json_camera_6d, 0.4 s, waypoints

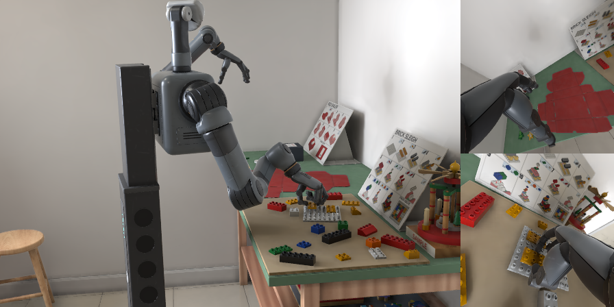R 293 188 1958, 8 98 19, 94 -1 -34, 14, tips 17 24 108, 26 66 109, 6 44 68, -13 41 61. L 15 -309 2333, 3 98 21, -96 9 -26, 96, tips 17 13 122, 29 -106 123, 6 -107 125, -18 -107 121. Base. Camera 629, -3 -98 -21
{"right": {"position": [0.293, 0.188, 1.958], "rotation": [0.329, -0.209, 0.921, 0.941, -0.008, -0.338], "gripper": 0.014, "thumb": [0.017, 0.024, 0.108], "index": [0.026, 0.066, 0.109], "middle": [0.006, 0.044, 0.068], "ring": [-0.013, 0.041, 0.061]}, "left": {"position": [0.015, -0.309, 2.333], "rotation": [0.272, 0.191, -0.943, -0.962, 0.086, -0.260], "gripper": 0.096, "thumb": [0.017, 0.013, 0.122], "index": [0.029, -0.106, 0.123], "middle": [0.006, -0.107, 0.125], "ring": [-0.018, -0.107, 0.121]}, "base": [0.000, 0.000, 0.000]}

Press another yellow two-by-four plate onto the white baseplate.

{"right": {"position": [0.294, 0.193, 1.959], "rotation": [0.293, -0.277, 0.915, 0.953, 0.004, -0.304], "gripper": 0.011, "thumb": [0.018, 0.026, 0.107], "index": [0.026, 0.062, 0.108], "middle": [0.006, 0.044, 0.068], "ring": [-0.013, 0.041, 0.061]}, "left": {"position": [0.015, -0.309, 2.332], "rotation": [0.272, 0.191, -0.943, -0.962, 0.086, -0.260], "gripper": 0.096, "thumb": [0.017, 0.013, 0.122], "index": [0.029, -0.106, 0.123], "middle": [0.006, -0.107, 0.125], "ring": [-0.018, -0.107, 0.121]}, "base": [0.000, 0.000, 0.000]}
